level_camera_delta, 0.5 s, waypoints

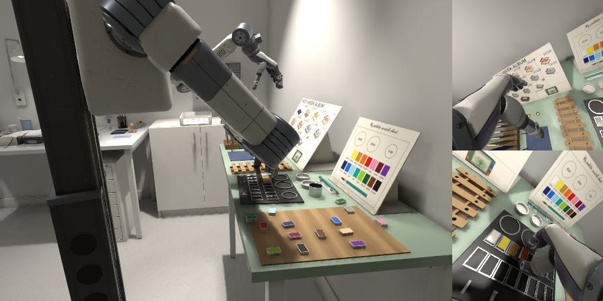R 137 365 883, 0 100 -1, 100 0 1, 14, tips 15 27 124, 15 67 125, 6 45 63, -10 43 56, -22 42 51. L 169 50 1106, 0 100 0, -94 0 -34, 96, tips 15 12 123, 21 -106 124, 4 -106 125, -13 -107 122, -28 -104 102. Base. Camera 398, -1 28 96, 100 3 0

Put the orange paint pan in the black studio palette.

R501509501500502500486t500508499i501492498m500500500r500499500l500500500 L500500500 B500500500
